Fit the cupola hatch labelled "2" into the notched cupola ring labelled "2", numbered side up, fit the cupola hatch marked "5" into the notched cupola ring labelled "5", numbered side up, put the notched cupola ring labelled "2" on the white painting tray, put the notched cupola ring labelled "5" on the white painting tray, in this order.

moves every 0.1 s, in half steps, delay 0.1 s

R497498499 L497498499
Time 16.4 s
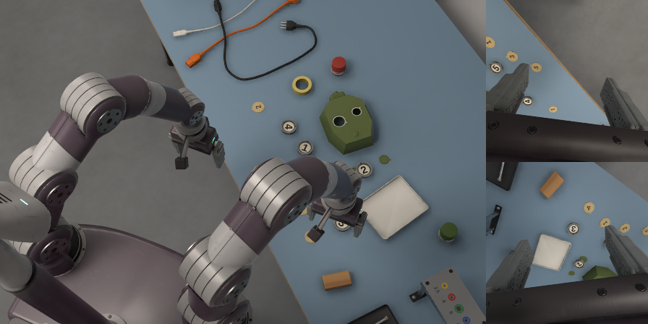C564 R523852380499600500409499541094e494738352 L447855427500600500409500541094e416742398

R497502499 L497502499
R497512499e500514500 L497512499e500514500
R499524498e499528498 L499524498e500528500
R498536497e500538500 L499536498e500538500
R497544499e502544503 L497546499e502544503
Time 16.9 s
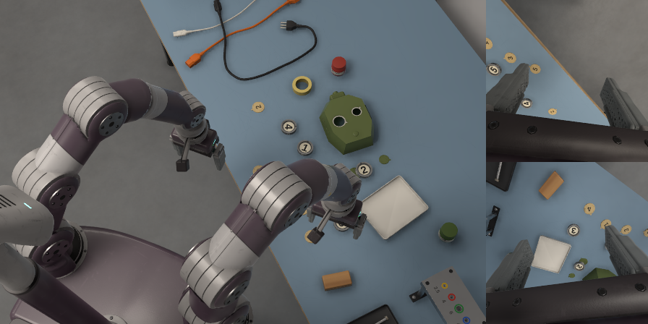C564 R523858380499600500409499541094e494743353 L448861427500600500409500541094e416748399

R497550499e503548505 L496550498e502548503
R497546499e502546503 L497546499e501546502
R496540498e500542500 L499542498e500544500
R496542498e500544500 L498544497e501544502
R499538498e500542500 L496538498e500540500
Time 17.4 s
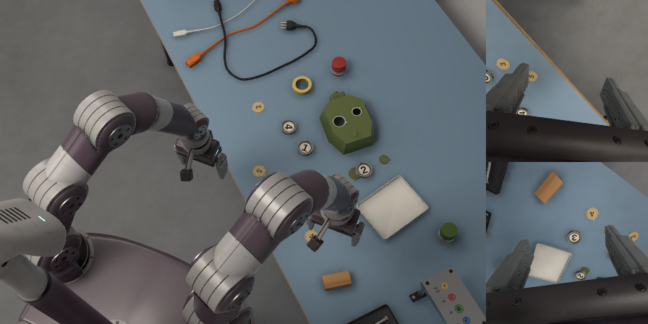C564 R523871380499600499409499541094e494756353 L447874427500600500409500541094e417760399

R500536500e500540500 L497536499e498538501
R497536499e500540500 L497536499e500540500
R496540498e501540502 L497540499e500542500
R499538498e501540502 L497540499e500542500
R499538498e500542500 L499538498e500540500
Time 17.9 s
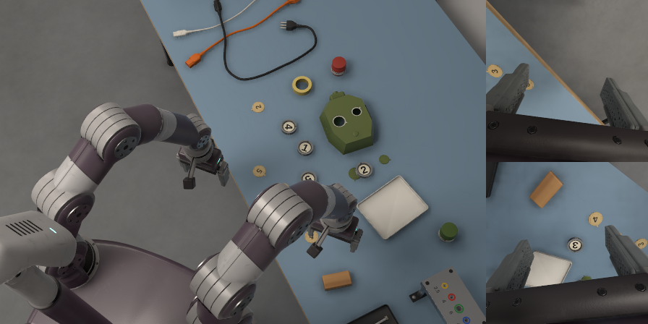C564 R523882380499600499409499541094e495767353 L447885427500600500409500541094e417771399

R497536499e499540498 L499536498e500540500
R497532499e497538499 L497532499e499538498
R497524499e495532496 L497524499e495532496
R497512499e496518498 L497512499
hold
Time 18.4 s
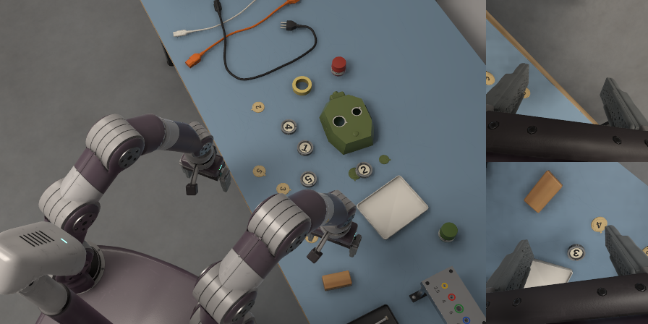C564 R523890380499600500409499541094e494775352 L447893427500600500409500541094e416780398

hold
hold
hold
R506502516501492497465 L480500506
R512504535499482496500 L456498517
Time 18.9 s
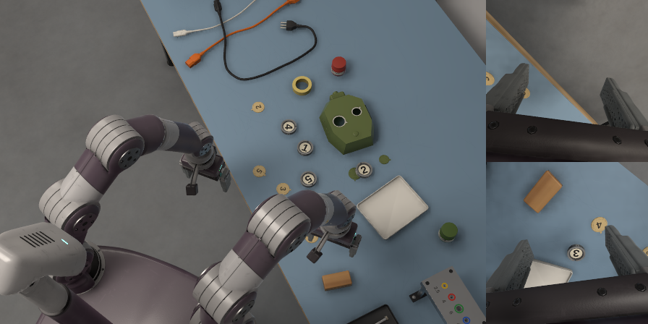C564 R524890381500600500408500539080e494776353 L446893428500600500409500541094e415780399

R518508555497466492500 L429496531
R526510572497452488500 L408496539
R529510579493442486500 L396496543
R530510581492436484500 L400494541
R529510577490432485500 L418496533
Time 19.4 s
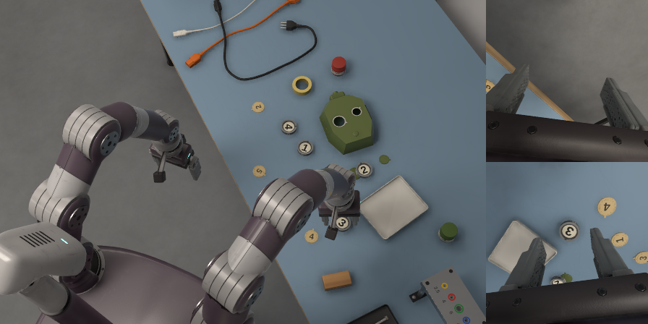C564 R531893400511599496401510493059e496784366 L422892438501600500409501541094e402777405

R529508572488432486500 L445496522
R529508569486430486500 L471498510
R528508568484432484500
R529508569483434485500
R531510571479434487500
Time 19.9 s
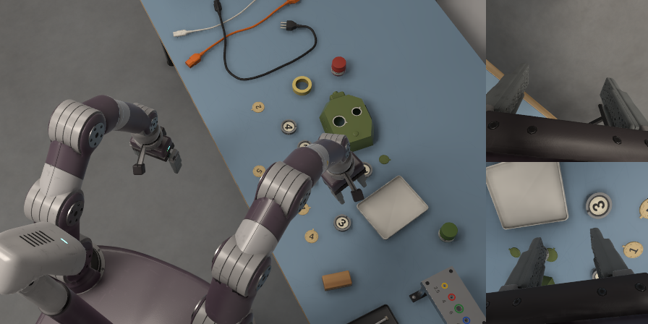C564 R539896420526596493426515434059e496795379 L415892441500600500409500541094e398776406

R529514572477434487500
R531518575477436487500
R527532569478442488500
R524546558478448488500
R515548533484462491500
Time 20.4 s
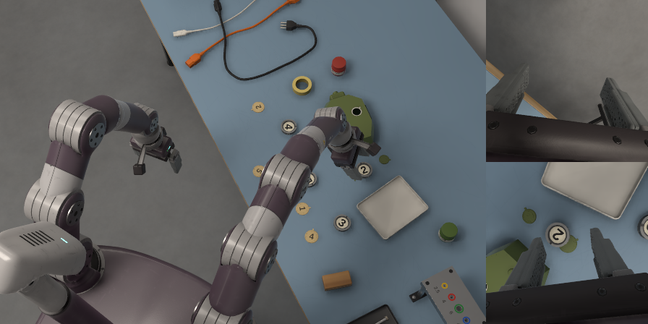C564 R547904438539592490474500403059e497815391 L415892441500600500409500541094e398776406

R505540511491476494500
R500522500
hold
hold
hold
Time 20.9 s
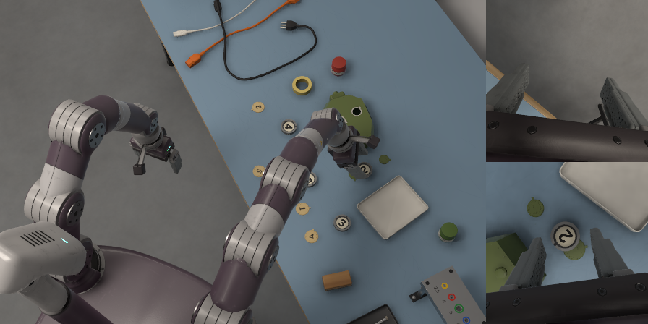C564 R548909440542590491484497401059e497821393 L415892441500600500409500541094e398776406

hold
hold
L498498497
R499496496 L498496497
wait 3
R510520501
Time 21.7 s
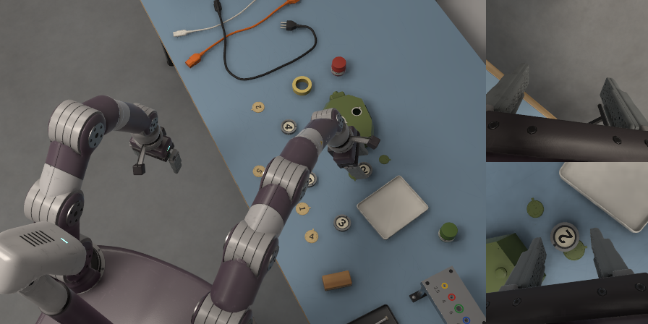C564 R548909440542590491484497401059e497820393 L415891441500600500409500541094e398776406

R521538503
R519536499
R511520498500498500500
R505510497
R503504498
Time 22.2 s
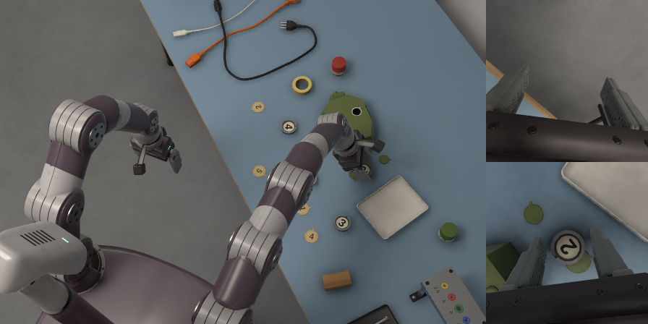C564 R552917440542590490485496401059e499829393 L415891441500600500409500541094e398776406

hold
R499500498
hold
R498498497500500500481
hold
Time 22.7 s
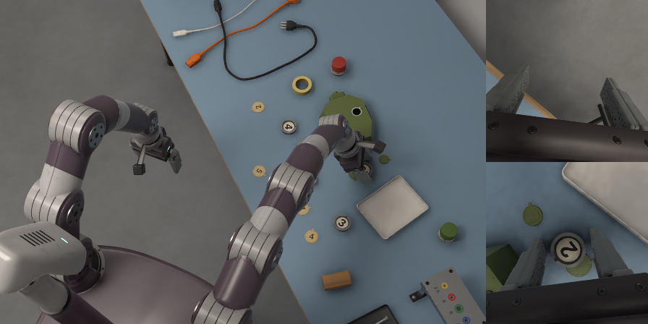C564 R552917440542590491485497401059e499829393 L415891441500600500409500541094e398776406

hold
hold
hold
R499498498500500500493
R499498498500500500504
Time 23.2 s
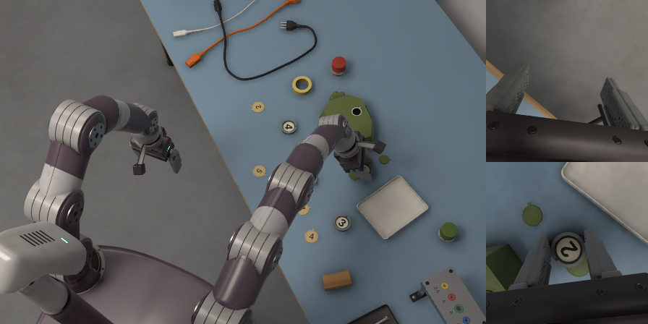C564 R552917440542590490485496401045e499829393 L415891441500600500409500541094e398776406

hold
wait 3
R499478498
R496458498
R488438493
R477426487501502497500
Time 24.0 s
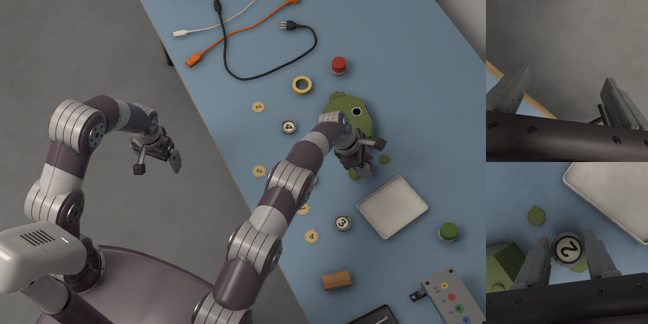C564 R551910440542590491485497401045e499822392 L415891441500600500409500541094e398776406

R449432474
R418450461499500498500
R403472452499500498500
R395488447499500498500
R395498447499502498500
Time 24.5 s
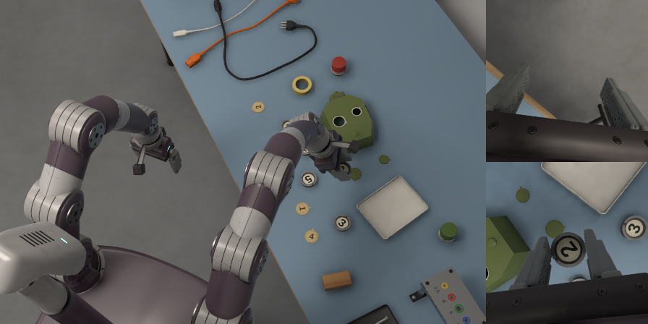C564 R530899430545589492485499401045e486800387 L415891441500600500409500541094e398776406

R395500447499502498500
R393500448499500498500
R392500447499500498500
R395508447
R402518450500502500500
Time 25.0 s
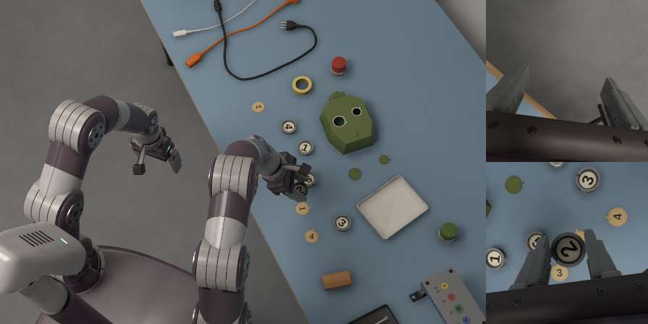C564 R502899416548587492485500401045e469791382 L415891441500600500409500541094e398776406

R424538462
R448554472500500500500
R473556484
R488546493500500500500
R498524497
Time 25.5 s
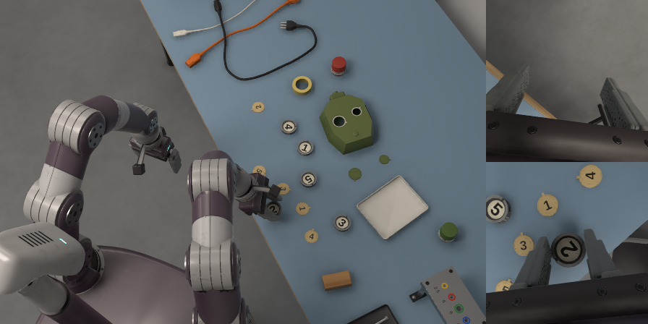C564 R490910410549587492485500401045e462797383 L415891441500600500409500541094e398776406

hold
hold
hold
R500510500
R500518500
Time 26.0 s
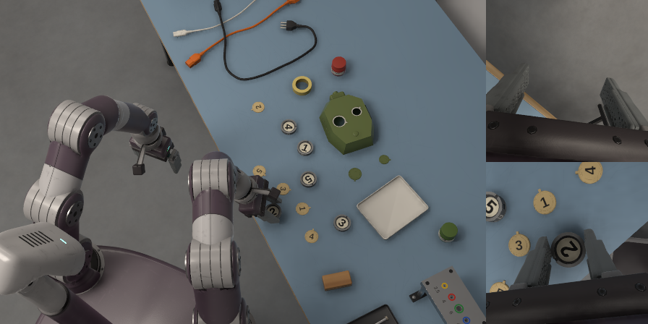C564 R490913410549587492485500401045e461800385 L415891441500600500409500541094e398776406

R500520500
R500514500
R501510497
R501506497
R499504498
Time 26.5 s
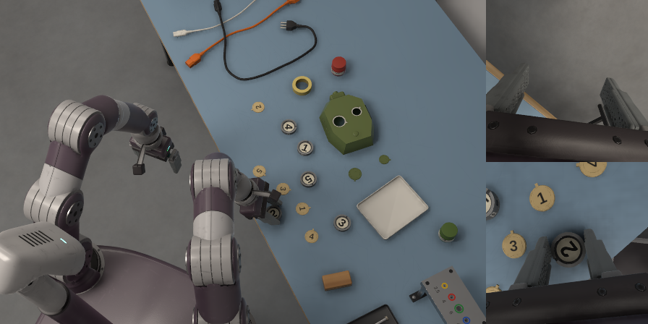C564 R490917410549587492485500401045e462804386 L415891441500600500409500541094e398776406

R499504498
hold
hold
R499498498
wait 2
L499498498
R501498497500500500510
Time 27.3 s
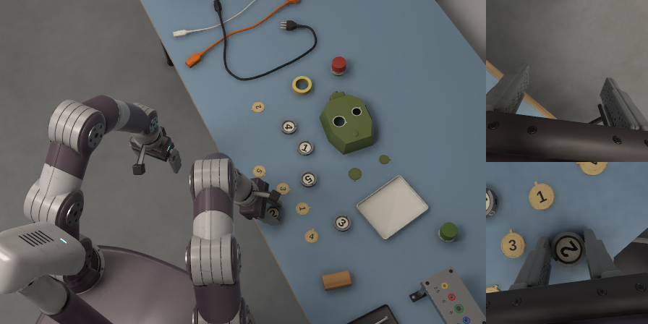C564 R490917411549587492485500401045e461804387 L415891441500600500409500541094e398776406

R502500499500500500508
R502498499
R499490498
R496480498
R493474497
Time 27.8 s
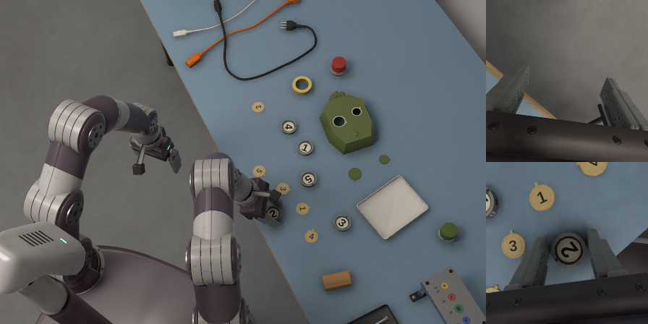C564 R490916411549587492485500401053e461802386 L415891441500600500409500541094e398776406

R494472499
R497480499
hold
R501498497
hold
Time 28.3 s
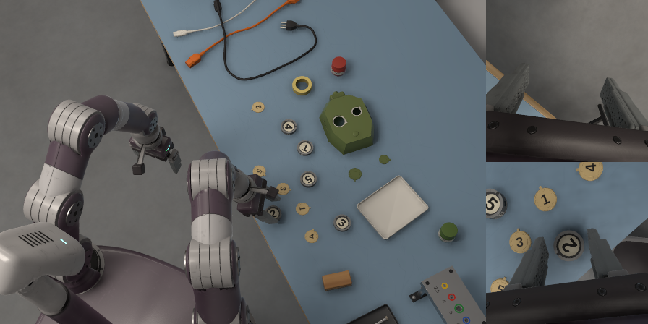C564 R489912411549587492485500401053e461799385 L415891441500600500409500541094e398776406

R501496497 L502498499500500500460
R501484497 L512500507502502499460
R502470499 L524502518502504496475
R516454492 L540504531504506495500
R534444482 L554506545504510492500
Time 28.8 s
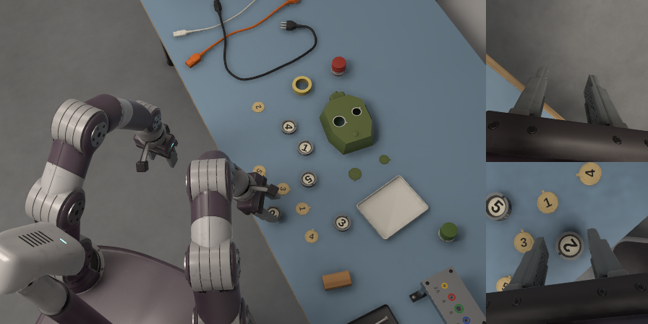C564 R490906410549587492485500401053e462794382 L420892445502600501410501544049e400778408

R559446473 L572508558509516489500
R581460463 L580510567512518485500
R594472457 L587512569515522483500
R598478456 L588510571517524482500
R599480453 L588510574518526481500
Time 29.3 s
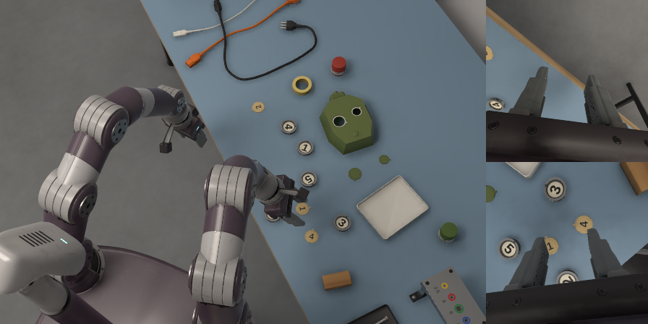C564 R512896401548587493485500401053e475785372 L442896463515598510420506560049e408789416

R594482454 L588508574519526482500
R588484458501500497500 L589508575521526481500
R581484463 L590508574521524481500
R564486469 L587514572522522483500
R543490478 L583522570522520486500
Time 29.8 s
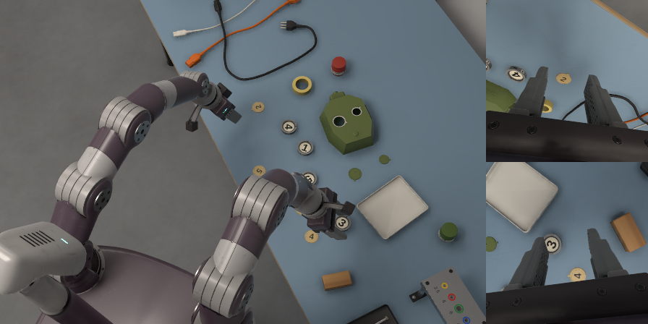C564 R534892391548587493485500401053e487782364 L466899483533592520437505578049e416806423

R523494487 L567536557518518488500
L546548539515514490500
L524548522512508492500
R497498499 L508540509508504494500
L500524500
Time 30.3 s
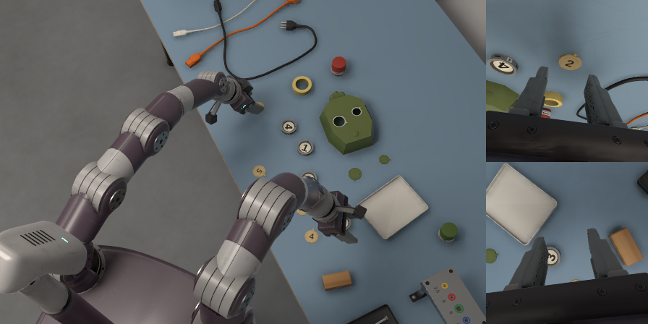C564 R537892389549587493485500401053e488782363 L477911493541587526447500585049e419826427

R499498498
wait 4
L497498499
R497498499
hold
hold
